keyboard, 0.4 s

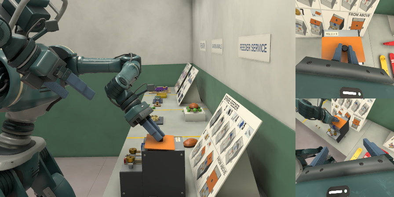R -172 102 658, 58 67 46, 68 -8 -73, 110. L 26 288 891, 64 74 -22, -31 -2 -95, 19. Base. Camera 1263, -1 18 98, 100 4 0

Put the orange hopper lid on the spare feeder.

L> a3 f6 l4 x19
